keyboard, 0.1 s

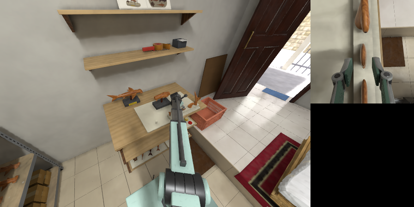R 294 773 812, 50 82 28, 49 0 -87, 36. Base. Camera 877, 0 67 74, 100 0 0

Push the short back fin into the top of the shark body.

> d5 f8 w3
